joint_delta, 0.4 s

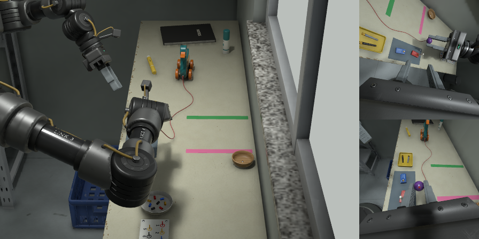R joints 51 66 -59 119 -38 -19 -116, 562 -284 113, 63 48 -60, 74 -61 28, 24. L joints 76 2 -63 86 -72 -12 -56, 531 -145 178, 9 -66 -75, -64 -61 46, 42. Torso joints 694. Camera -372 -1381 1103, 56 60 -57, 72 -69 -1

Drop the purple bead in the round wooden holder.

R489509513426516468596495 L528531456567521485547500 T502
